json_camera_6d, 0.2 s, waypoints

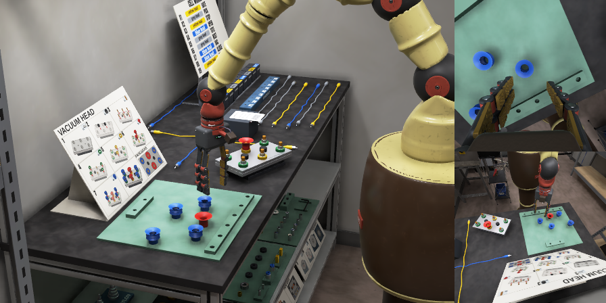R -40 90 2067, 1 92 40, 74 -27 62, 63. Camera 1006, -1 -92 -40
{"arm": {"position": [-0.040, 0.090, 2.067], "rotation": [-0.674, -0.291, 0.679, 0.739, -0.275, 0.616], "gripper": 0.063}}

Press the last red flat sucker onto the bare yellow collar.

{"arm": {"position": [-0.065, 0.140, 2.002], "rotation": [-0.653, -0.296, 0.697, 0.758, -0.268, 0.595], "gripper": 0.063}}
